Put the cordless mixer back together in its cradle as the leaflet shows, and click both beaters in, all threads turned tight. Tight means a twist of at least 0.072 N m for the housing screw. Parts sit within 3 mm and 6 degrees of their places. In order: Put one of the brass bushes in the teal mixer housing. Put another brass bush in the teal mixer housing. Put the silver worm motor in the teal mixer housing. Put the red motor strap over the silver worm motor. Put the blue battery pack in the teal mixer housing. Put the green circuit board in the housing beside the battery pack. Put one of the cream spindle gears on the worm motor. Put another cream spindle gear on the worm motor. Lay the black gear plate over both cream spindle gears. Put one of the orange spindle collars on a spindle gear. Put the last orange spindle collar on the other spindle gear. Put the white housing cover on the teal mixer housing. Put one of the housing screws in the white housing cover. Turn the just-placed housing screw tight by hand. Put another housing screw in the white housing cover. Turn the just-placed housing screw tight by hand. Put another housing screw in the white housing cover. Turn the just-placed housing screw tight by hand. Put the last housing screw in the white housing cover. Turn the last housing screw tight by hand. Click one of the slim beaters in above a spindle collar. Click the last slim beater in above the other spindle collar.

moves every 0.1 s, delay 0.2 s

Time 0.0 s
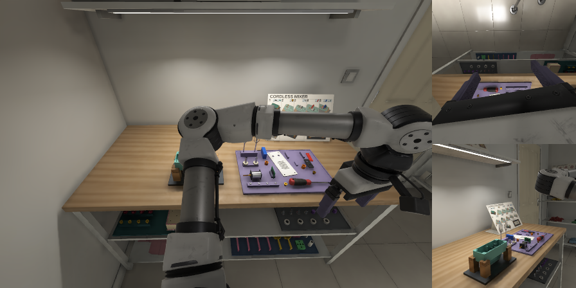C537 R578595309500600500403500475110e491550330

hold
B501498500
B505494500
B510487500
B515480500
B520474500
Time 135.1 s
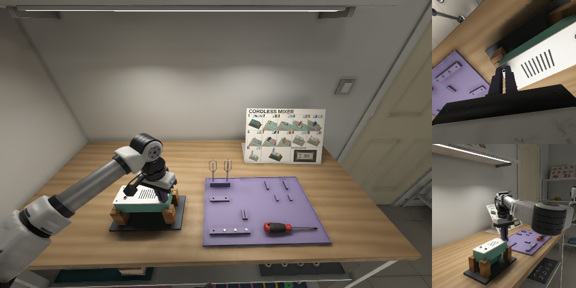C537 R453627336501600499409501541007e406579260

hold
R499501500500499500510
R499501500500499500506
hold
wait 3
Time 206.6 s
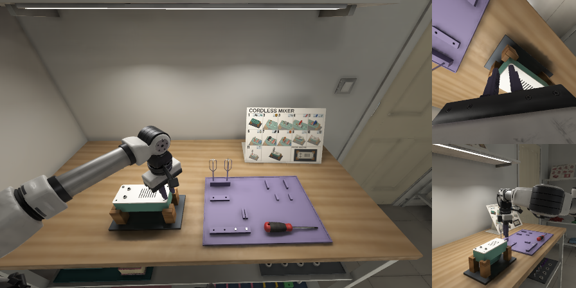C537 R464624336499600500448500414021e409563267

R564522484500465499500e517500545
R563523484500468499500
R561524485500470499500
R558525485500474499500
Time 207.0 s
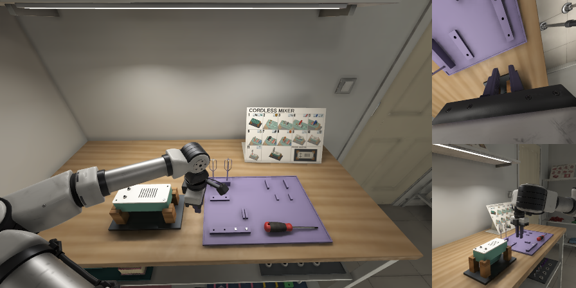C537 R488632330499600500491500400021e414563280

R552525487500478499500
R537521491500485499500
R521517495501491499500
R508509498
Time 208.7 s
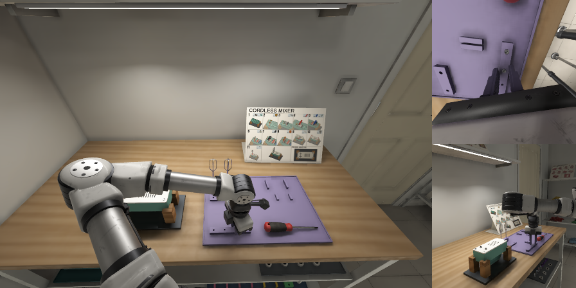C537 R517653323500600500536500407021e431570308

hold
hold
hold
hold
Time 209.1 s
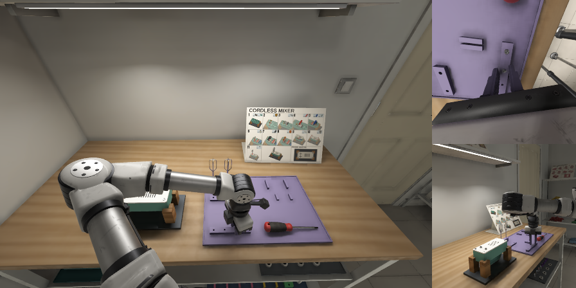C537 R517653323500600499536499407011e431570308

hold
hold
R498491500500499500500
R494481502500496500500
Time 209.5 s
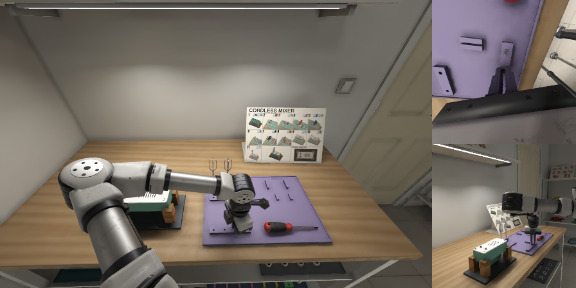C537 R517652323500600499536499407008e431570308

R482475507500487500500
R470474513500477500500
R462476517500470500500
R461479517500467500500
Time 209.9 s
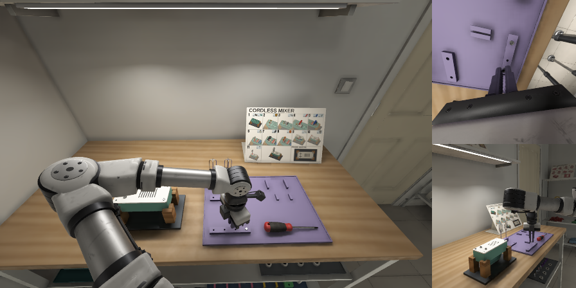C537 R512645325500600499548499412007e428566304

R462482517500465500500
R464484516500465500500e487492473
R466485516500466500500e489493476
R466486515500466500500
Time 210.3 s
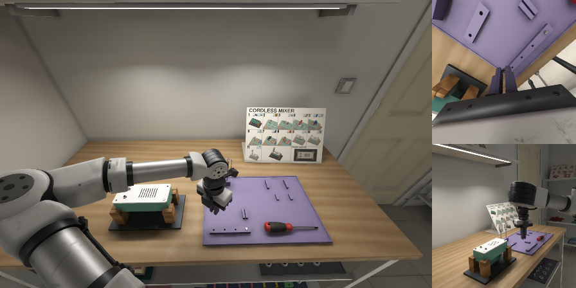C537 R494635333501600500587499451007e418559287

R466486515500466501500
R466486515500466501500
R465486516500466500500
R463486516500465500500
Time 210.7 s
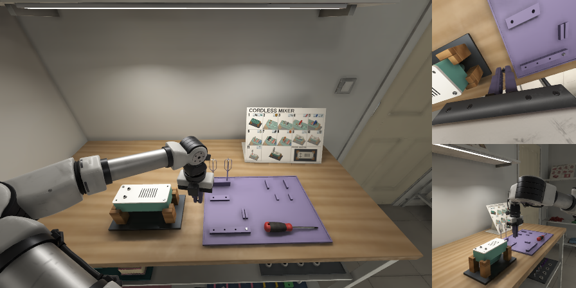C537 R481630338500600500600500493007e416556280

R461486517500466500500
R461487518500467500500
R463490517500473500500
R469494514500479500500
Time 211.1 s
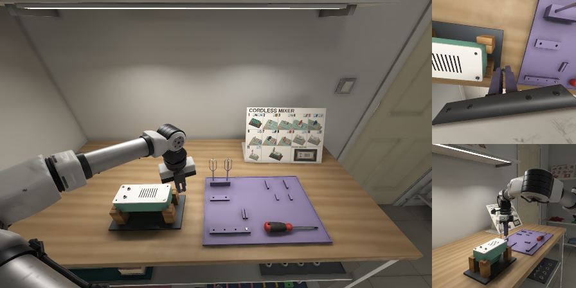C537 R463623346501600499588500548007e414551272

R478500510500487500500
R486504506500493501500
hold
hold
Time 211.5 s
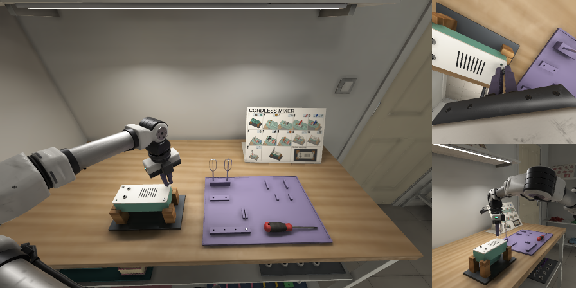C537 R454622351501600499576499565007e414550271

R500500500
hold
hold
R500502499499500499500
R500503499498500498500
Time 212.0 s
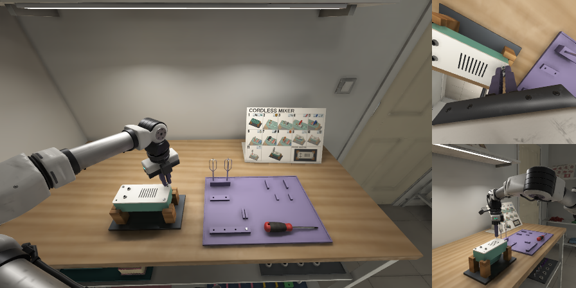C537 R453623351500600499575500566007e414551271

R500504499
R500503500
R500503500
R500503500
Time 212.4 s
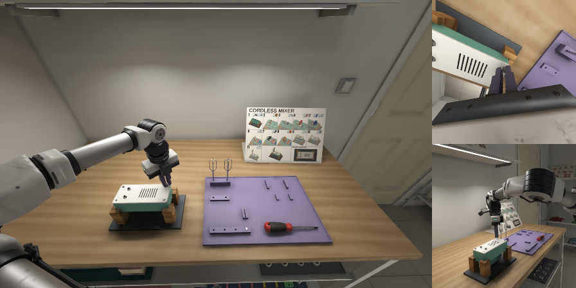C537 R453624351502600498575500566007e414552271

R500504500
R500504500
hold
R500501500
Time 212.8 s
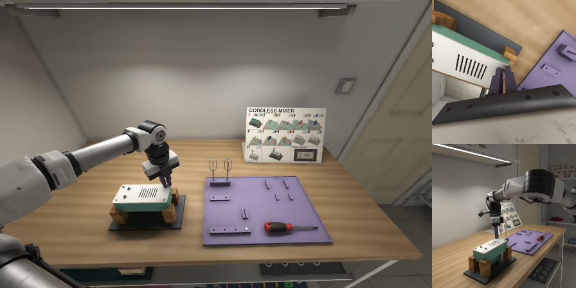C537 R453626351502600498575500566007e414552271

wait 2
R500501500500523499500
R500501500501547499500
R500501500501557499500
R500501500501558499500
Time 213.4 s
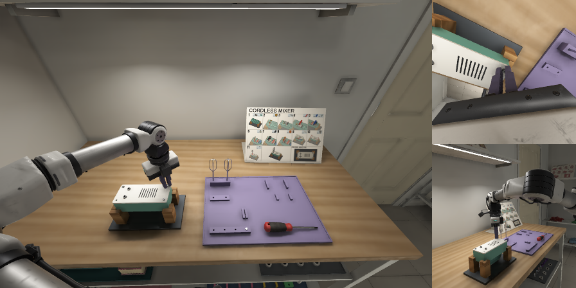C537 R453626351502600497582500557007e413553272

R500501500501558499500
R500501500501558499500
R500501500501558499500
R500501500501558499500
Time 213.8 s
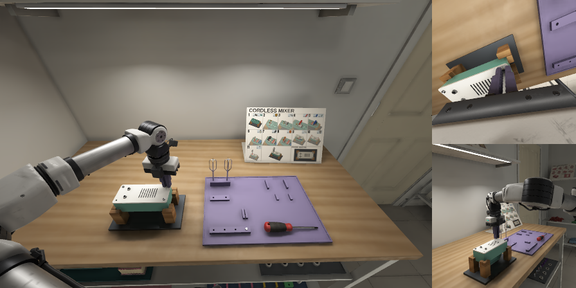C537 R453626351501600498597498477007e412559272

R500501500501559499500
R500501500500559499500
R500501500500558499500
R499501500501558499500
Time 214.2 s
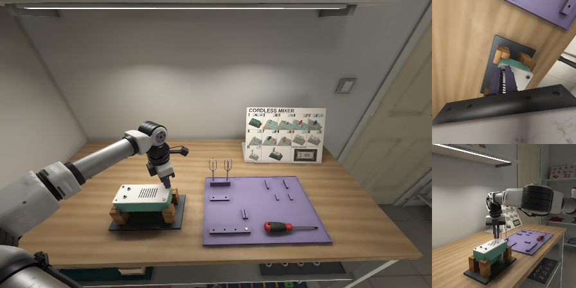C537 R453626351501600499537498407007e410565272

R499501500501558499500
R499501500501558500500
R500501500501558500500
R500501500501558500500
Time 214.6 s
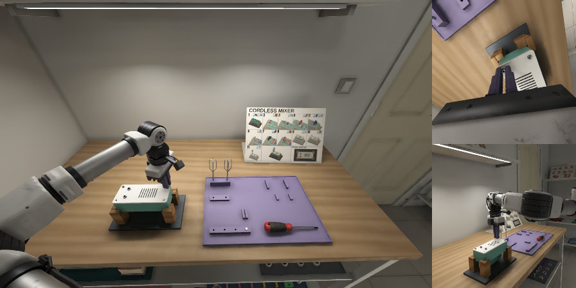C537 R453626351501600499455499411007e410569272

R500501500500558500500e499511501
R499501500500558500500
R499501500500558500500
R500501500501554500500
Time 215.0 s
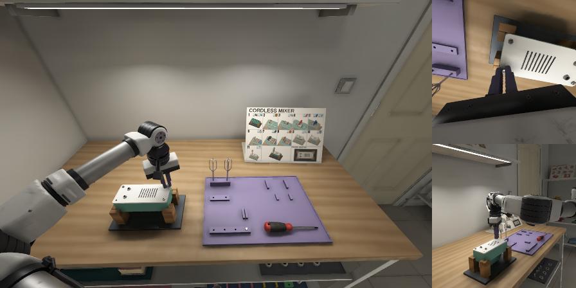C537 R453626351501600499403501475007e410573272

R500500500501534500500
R500500500500513500500
hold
hold
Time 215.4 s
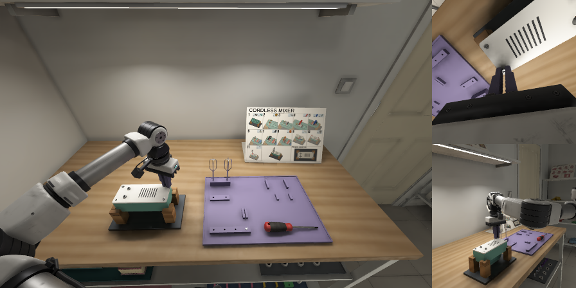C537 R453626351501600499407501536007e409574272

R500500500500500500510
R500500500500500500506
hold
hold
R500501500500495500500
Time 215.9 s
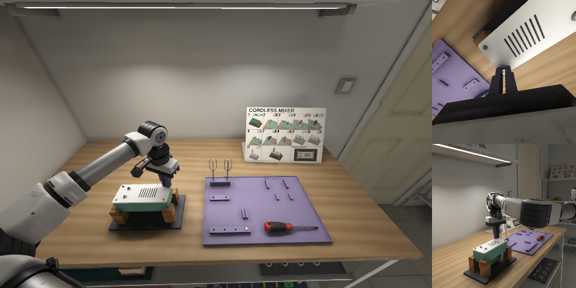C537 R453626351501600499407501537013e409574272

R500501500500475500500
R500500500500453500500
R500499500500441500500
R500499500500439500500
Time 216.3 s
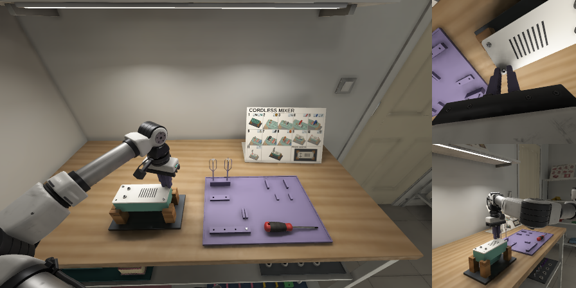C537 R453626351501600499401501513013e409574272

R500500500500439500500
R500500500500438500500
R500500500500438500500e501493500
R500500500500439500500
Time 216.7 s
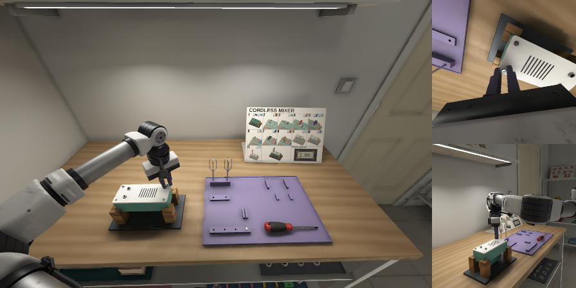C537 R453626351501600500427500431013e410570272

R500500500500439500500
R500500500500438500500
R500500500500438500500
R500500500500439500500
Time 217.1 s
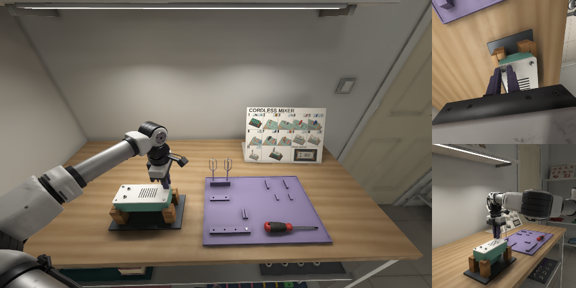C537 R453626351500600499509499400013e410567272

R500500500500439500500
R500500500500439500500e502492500
R500500500500439500500
R500500500500439500500
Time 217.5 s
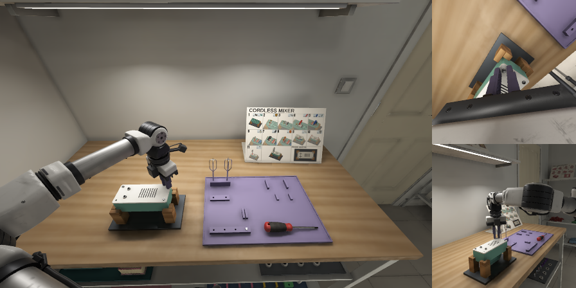C537 R453626351500600499583499445013e411562271

R500500500500438500500
R500500500500438500500
R500500501500439500500
R500499501500439500500
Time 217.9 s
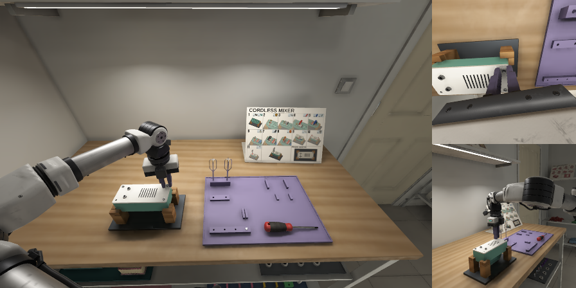C537 R453626351501600499595500531013e412558271

R501499500500439500500e502494500
R500500500500439500500e498504499
R500501500500438500500
R500500500500438500500
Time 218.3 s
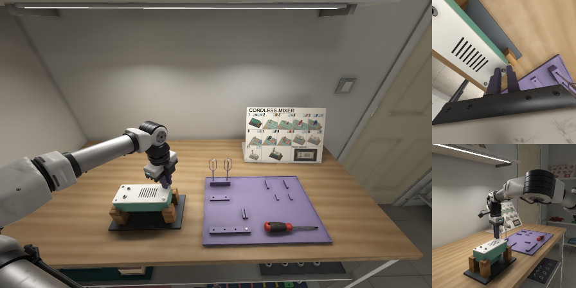C537 R453626351501600499536500593013e414552271

R501499500500439501500e506485501
R500500500500443500500
R500500500500464500500
R500500500500486500500
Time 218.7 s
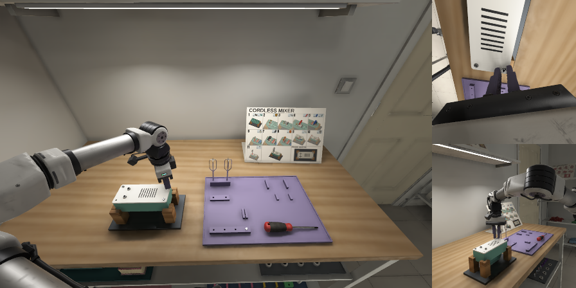C537 R453626351500600500449500586013e415549271

hold
hold
R499500500500500500487
R499501499
hold
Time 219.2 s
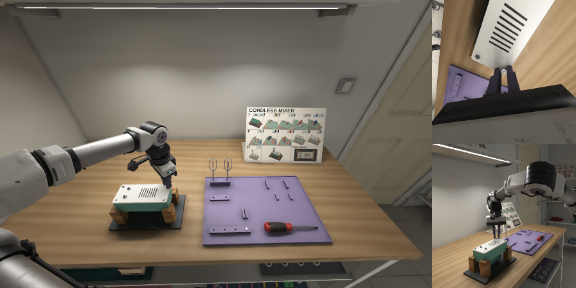C537 R453626351500600500432500573013e416547271

R500500500500505500500
R500500500500525500500
R500500500500547500500
R500500500500559500500
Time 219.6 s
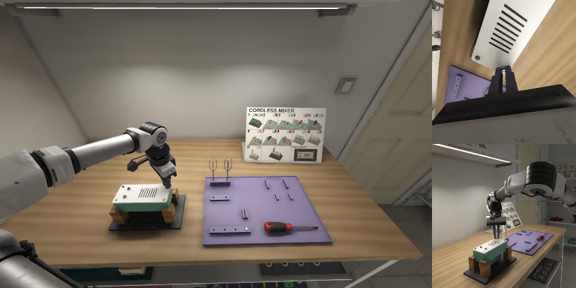C537 R453626351500600500437500577008e415548271

R500500500500561500500
R500500500500561500500
R500500500500561500500
R500500500500562500500
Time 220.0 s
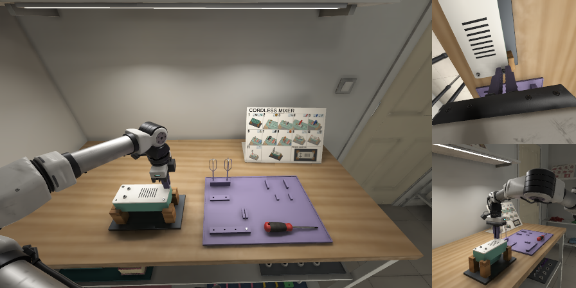C537 R453626351500600500504500600008e413553271

R500500500500562500500e496517502
R500500500500561500500
R500500500500561500500
R500500500500561500500
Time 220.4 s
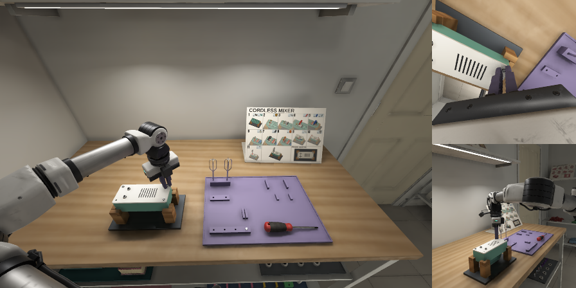C537 R453626351500600500581500559008e411559271

R500500500500562500500
R500500500500562500500
R500500500500561500500
R500500500500561500500
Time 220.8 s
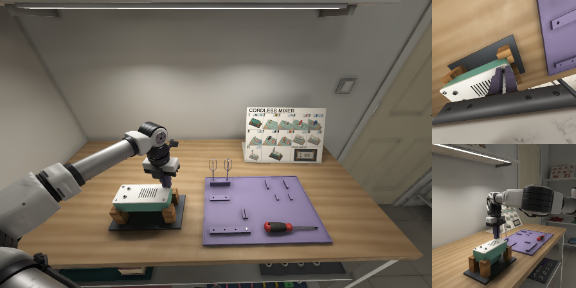C537 R453626351501600499593499463008e410565271

R500500500500561500500
R500500500500562500500
R500500500500562500500
R500500500500561500500
